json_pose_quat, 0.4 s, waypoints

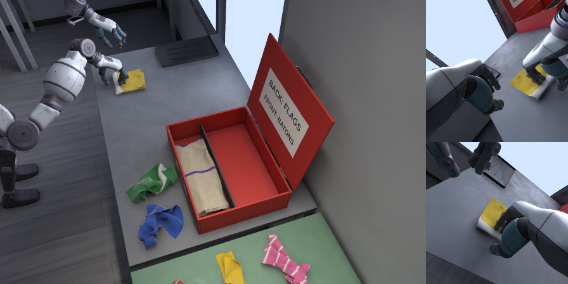R 737 -143 25, -12 0 -99, 99 1 -12, 40, tips 21 28 153, 30 89 155, 6 88 154. L 788 4 122, 16 -7 -99, -89 42 -17, 29, tips 21 -33 153, 30 -83 154, 6 -83 154. Base. Camera 756 -1591 1254, 20 59 -78, 95 -32 0
{"right": {"position": [0.737, -0.143, 0.025], "rotation": [0.045, -0.702, -0.710, 0.043], "gripper": 0.040, "thumb": [0.021, 0.028, 0.153], "index": [0.030, 0.089, 0.155], "middle": [0.006, 0.088, 0.154]}, "left": {"position": [0.788, 0.004, 0.122], "rotation": [0.049, -0.536, 0.840, -0.071], "gripper": 0.029, "thumb": [0.021, -0.033, 0.153], "index": [0.030, -0.083, 0.154], "middle": [0.006, -0.083, 0.154]}, "base": [0.000, 0.000, 0.000]}

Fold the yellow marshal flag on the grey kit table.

{"right": {"position": [0.651, -0.144, 0.020], "rotation": [0.017, -0.703, -0.711, 0.013], "index": [0.030, 0.088, 0.154]}}
